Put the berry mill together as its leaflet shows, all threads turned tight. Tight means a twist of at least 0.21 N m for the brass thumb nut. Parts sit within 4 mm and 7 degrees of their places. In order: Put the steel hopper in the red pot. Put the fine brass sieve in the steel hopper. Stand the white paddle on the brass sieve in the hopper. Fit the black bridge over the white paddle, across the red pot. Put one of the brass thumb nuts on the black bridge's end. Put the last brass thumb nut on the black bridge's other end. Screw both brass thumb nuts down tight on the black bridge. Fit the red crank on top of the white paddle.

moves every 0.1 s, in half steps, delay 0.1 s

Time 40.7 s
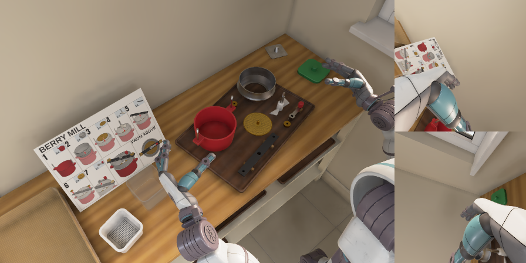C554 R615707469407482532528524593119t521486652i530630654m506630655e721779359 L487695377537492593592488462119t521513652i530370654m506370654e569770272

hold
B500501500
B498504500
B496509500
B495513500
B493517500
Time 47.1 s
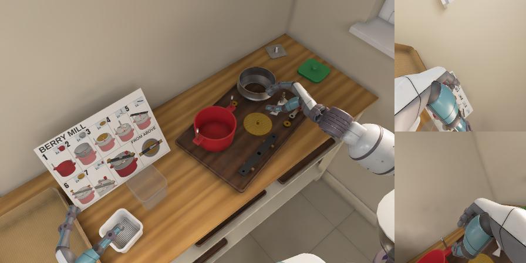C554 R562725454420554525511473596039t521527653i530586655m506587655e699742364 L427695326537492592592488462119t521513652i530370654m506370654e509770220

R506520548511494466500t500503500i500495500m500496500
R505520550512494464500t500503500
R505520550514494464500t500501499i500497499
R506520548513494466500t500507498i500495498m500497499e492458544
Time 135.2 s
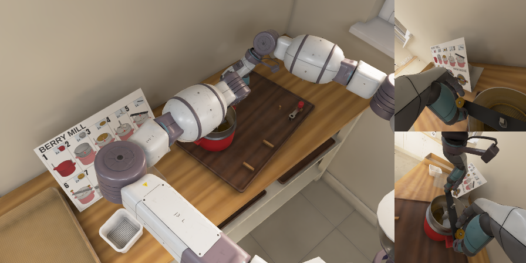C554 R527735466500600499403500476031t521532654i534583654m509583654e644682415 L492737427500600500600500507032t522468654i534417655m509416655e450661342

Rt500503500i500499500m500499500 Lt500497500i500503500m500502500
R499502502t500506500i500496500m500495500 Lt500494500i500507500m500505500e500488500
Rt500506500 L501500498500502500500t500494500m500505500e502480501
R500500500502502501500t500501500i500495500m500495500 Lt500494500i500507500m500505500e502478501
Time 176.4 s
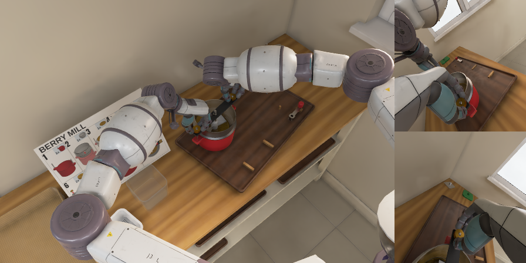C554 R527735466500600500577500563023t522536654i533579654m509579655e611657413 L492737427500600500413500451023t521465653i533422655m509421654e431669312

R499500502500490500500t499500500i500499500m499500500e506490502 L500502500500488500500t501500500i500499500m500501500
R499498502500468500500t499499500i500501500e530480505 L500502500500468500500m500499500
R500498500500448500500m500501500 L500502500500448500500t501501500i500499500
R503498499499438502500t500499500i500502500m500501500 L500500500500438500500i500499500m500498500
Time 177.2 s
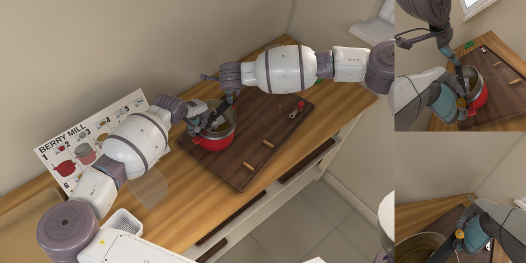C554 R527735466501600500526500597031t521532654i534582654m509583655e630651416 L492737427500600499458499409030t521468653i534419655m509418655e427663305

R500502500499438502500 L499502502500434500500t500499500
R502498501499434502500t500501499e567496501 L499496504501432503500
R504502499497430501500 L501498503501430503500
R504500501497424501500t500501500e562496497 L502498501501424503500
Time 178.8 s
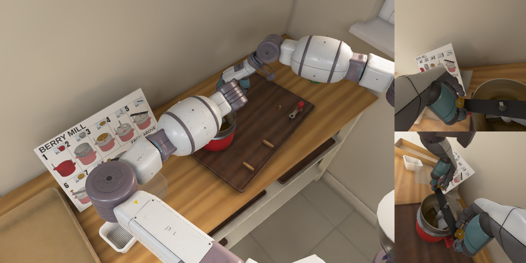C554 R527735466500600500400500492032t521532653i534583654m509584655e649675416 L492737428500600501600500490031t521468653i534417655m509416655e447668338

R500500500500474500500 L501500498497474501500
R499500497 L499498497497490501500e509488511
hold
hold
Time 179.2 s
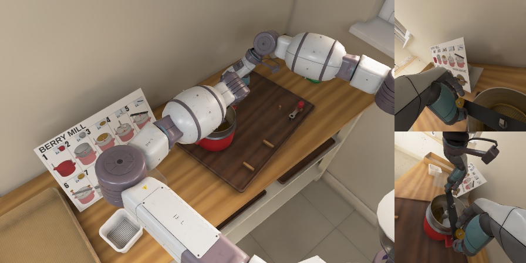C554 R527735466499600500403499476032t521532653i534583654m509584655e645676416 L492737428500600500600500507031t521468653i534417655m509416655e449664342

hold
hold
Rt500503500i500499500m500497500 L502500501t500497500i500502500m500502500e502490501
R499500502t500506500i500496500m500494500 Lt500494500i500506500m500505500e502482501
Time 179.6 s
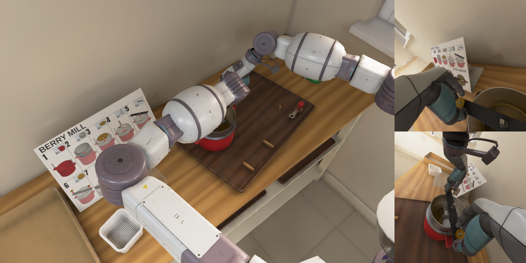C554 R527735466500600500403500476032t521532653i534583654m509584655e645676415 L492737428500600500600500507031t521468653i534417655m509416655e450663342

L502498501500502500500m500505500
R500502500499502497500t500501499i500495500m500494499 L501502498500504500500t500499500i500506500m500505500
R498502499501508498500i500495500m500499499 L500500500500508500500t500501500i500506500m500500499
R498500499500516500500t500503499i499500500m500498499 L500500500500514500500t500496499i500502499m500502499
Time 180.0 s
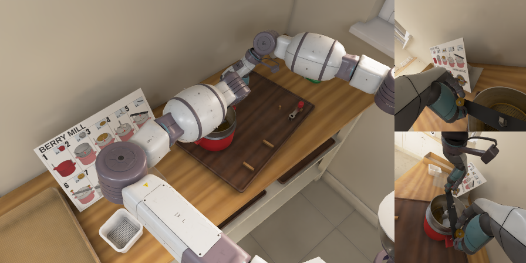C554 R527735466500600500403500477024t521535654i534580655m509579655e645676415 L492737428499600500600501505023t522464654i534422655m509419655e450662342

R503500499500536500500t501508499i500500499m500498499e535478501 L503500499500534500500t500491498i499502499m500503499
R503500499500556500500 L503500499500556500500t500492498i499500499
R501498498502564501500e544452500 L499498497501564498500t500495499e461480450
R499500497502564501500i499498500m500497499 L499498497501564498500i500502499
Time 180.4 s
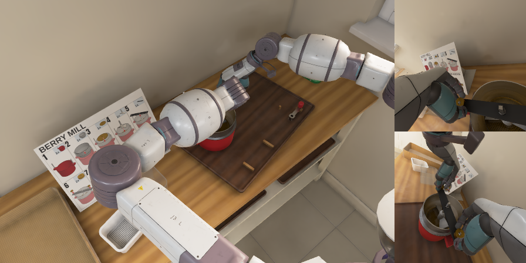C554 R527735466501600499400501509023t520536653i534580654m509579655e653669416 L492737428499600499597501474022t522463653i534422655m509419655e444659335

R496498499502560501500t502506499i499497500m500496499e517444499 L498498499503560499500t499495499
R498500499502558501500e504438499 L498500499503558499500t499494498i500503499
R498498499502558501500 L498500499501556498500
R498500499502560501500 L498500499501558498500e467494445
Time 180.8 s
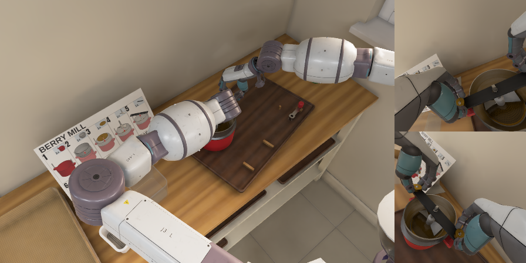C554 R527735466501600500414501551023t521536653i534579655m509579655e655657415 L492737427499600499576500434022t522464653i534423654m509420655e437657324

R498500499502562501500e480472502 L498500499501562498500
R498498499503562499500 L496498501501562498500
R496500499503566499500 L496498501501566498500e472498443
R496500501503572499500 L496500499501572498500
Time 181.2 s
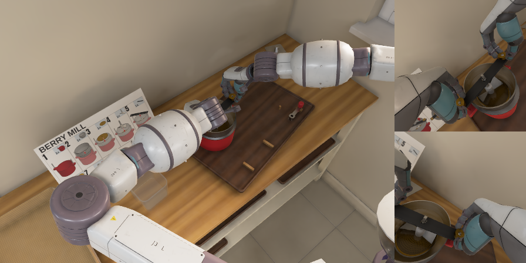C554 R527735466500600499446500584023t521536653i534579655m509579655e649653416 L492737427499600499538499408022t522464653i534423654m509420655e431656313

R497498501501576498500e439494501 L496500499501574496500e481492454
R497500501501570498500 L496500501499568496500
R496498501503562497500e435496500 L497500501499562497500
R497500501503558497500 L497500501501558498500
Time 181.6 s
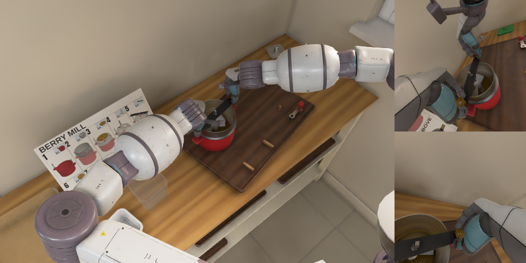C554 R527735466499600499490501599023t521536653i534579655m509579655e641653416 L492737426499600499492499400022t523464653i534423654m509420655e429655307

R497500501501558498500 L497500501501556496500
R497498501501558498500e435504494 L497500501499556497500
R497500501501556498500 L497498503499556497500e502534507
R497498501501556498500 L497498501499556497500t498494499e503562509
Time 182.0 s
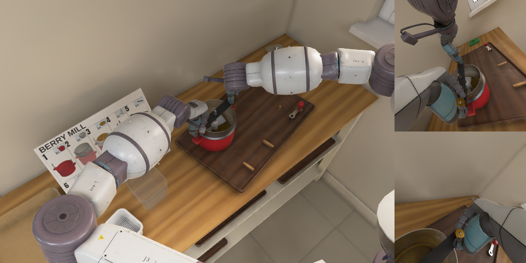C554 R526735466499600500537500593023t521536653i534579655m509579655e625654415 L492737426499600500447499415022t523464653i534423654m509420655e428658307

R497500501501558498500 L497502501499558497500e507576517
R497498501501562496500 L497500501499560497500
R499500502499552496500 L499500502499550497500
R499500502499528497500 L499500502498528499500
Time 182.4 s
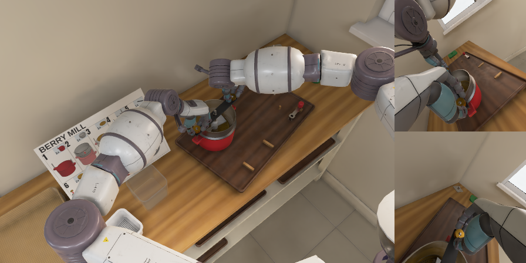C554 R526735466500600500573500569023t521536653i534579655m509579655e613659413 L492737426500600501416500445022t522464653i534423654m509420655e430670311

hold
hold
R500500500t502506499
Rt501505499i500499499m500497499
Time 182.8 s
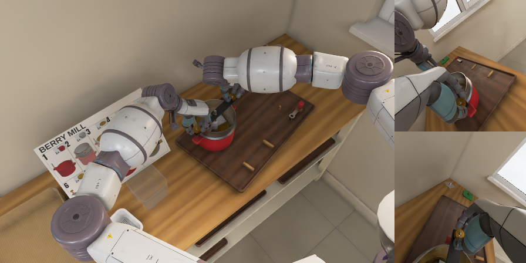C554 R526735466500600500577500563023t521536653i533579655m509579655e611659413 L492737426500600500412500452022t522464653i534423654m509420655e431670312

hold
L501498503
L501498504
hold
hold
L500500500
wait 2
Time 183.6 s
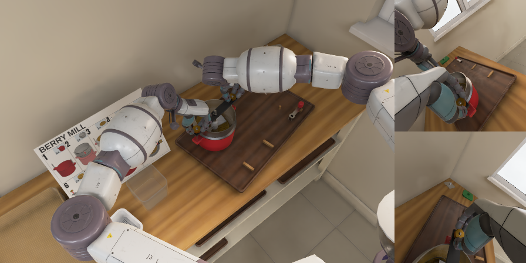C554 R526735466500600500577500563023t521536653i534579654m509579655e611659413 L492737426500600500413500451022t522464653i534423654m509420655e431670312

hold
L500500500
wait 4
R500500500500496500500t501502499i500499500m500498499 L499500502500496500500t499497499i500501500m500502499
R500500500500490500500t500501500i500500501m500499500 L501498504500488500500t501500500i500501500m500501500
R500500500500468500500t500499500i500501500m500501500 L501498504500468500500t500501500i500499500m500499500
R499500502500446500500 L499500502500446500500
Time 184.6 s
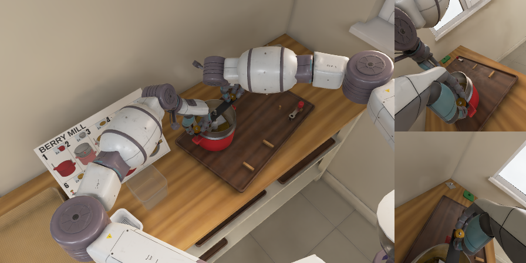C554 R526735466501600500573500568024t521536653i534580655m509580655e614658414 L492737427500600500416500445023t523465654i534423655m509420655e430669310

R502500501499436502500t500499500i500501499m500501500e566478511 L500500500500436500500t499500500i500498500m500498500e485470468
R503500499499436502500t500499500i500502500m500501500 L502498501502436501500t500501500m500498500
R503498499499438502500t500496500i500503500m500504500 L502498501502438501500t500503500i500496500m500496500
R502502501499440502500i500502500m500503500e565490506 L502502501500440500500t500503500e494512486
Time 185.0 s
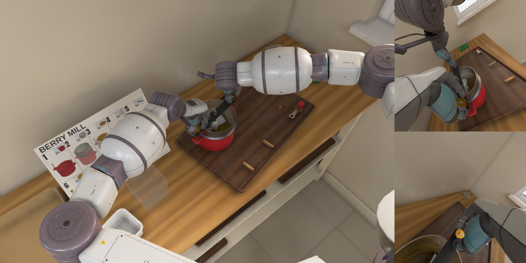C554 R526735466501600500540500592027t521534654i534581654m509581655e625655415 L492737427500600499445499417027t522466654i534421655m509419655e428665306

R499500502499438502500t500498500m500503500 L499502502502438501500t500502500e498530493
R500500500497434501500m500501499 L497502501502434501500t500500499
R503500499497432501500m500500499 L500498500502432501500t500499500i499499500m500501500
R504500499499430504500t500501500e568502499 L502498501499428502500
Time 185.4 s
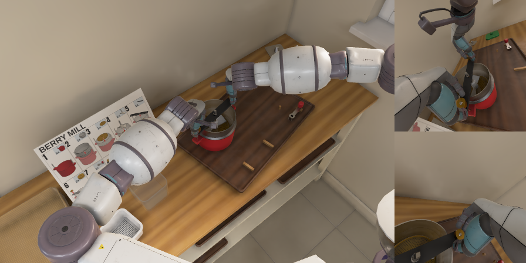C554 R526735466502600500494500600033t521531654i534583654m509585655e638653416 L492737427501600500488500401032t522469653i534417655m509415655e427668304

R502502501499424504500i500501501e560490496 L502500501499424502500
R501500503497422503500e550488495 L502502501499422502500
R501500503497428503500 L499504502499428502500
R501498503499436504500 L499502502497436501500
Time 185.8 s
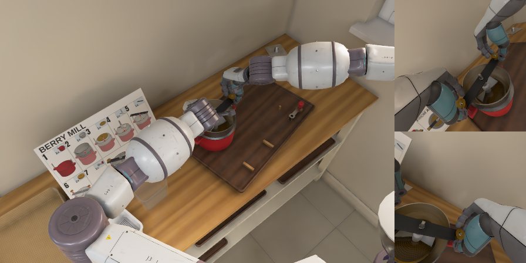C554 R527735466501600500442501582032t521532654i534584655m509584655e650652416 L492737427501600500542500409031t522468654i533417655m509416655e431670312

R501500503499442502500 L500502500497440503500
R501500503497442501500e510526501 L500502500497442503500e534504559
R500500500497442501500 L502502501497442501500t500499499
R499500502497444501500e499564502 L502502501497442501500
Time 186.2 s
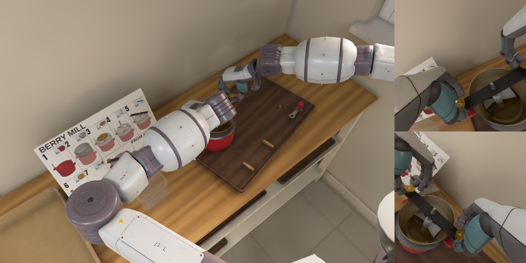C554 R527735466501600501412501547032t521532654i534584655m509584655e654656415 L492737428501600501578500438032t521468654i533416655m509416655e437672323

R499502502497444501500e492586499 L500502500497442501500e537508554
R502504501497438501500 L501502498496438501500e540482557
R502500501497436501500 L502500501496436501500e544456560
R500500500498448499500 L502500501497448501500e536452551
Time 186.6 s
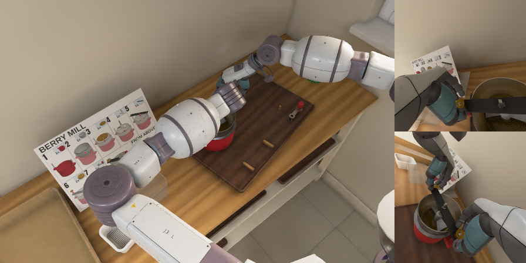C554 R527735466500600500400500499032t521532654i534584655m509584655e650672415 L492737428501600501599499484031t522468653i533416655m509416655e446669337

R498504499498464499500 L501502498496464501500e526462536
R498502499500480500500 L499502496496480501500
hold
hold
